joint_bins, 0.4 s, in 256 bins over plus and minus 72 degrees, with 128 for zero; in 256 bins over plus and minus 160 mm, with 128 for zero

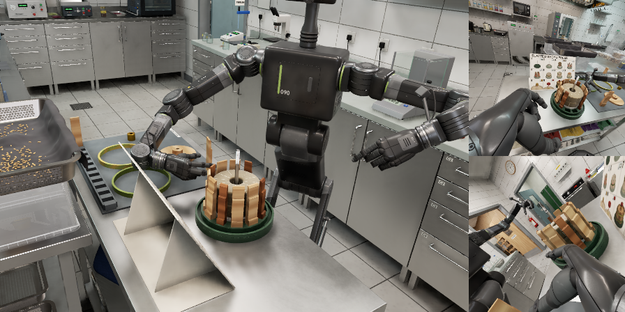R joints 47 43 -61 57 146 -97 -25, 380 -203 110, -83 53 -16, 54 84 1, 96, tips 15 -12 123, 24 102 126, 6 106 125, -10 41 65, -21 39 60. L joints 82 75 -74 86 137 -72 -8, 430 318 293, -35 -62 -70, -87 49 0, 43, tips 15 -7 124, 15 -86 125, 6 -44 74, -10 -40 66, -22 -39 59. Torso joints 369. Base. Camera 1432 390 741, -81 -37 -45, -44 90 5

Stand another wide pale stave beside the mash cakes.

130 129 127 131 125 127 127 228 128 138 129 128 120 129 128 121 128 128 128 128 128 128 128 128 128 128 128 128 128 128 113 128 128 128 128 128 128 128 128 128 128 128 128 128 128 128 128 128 128 128
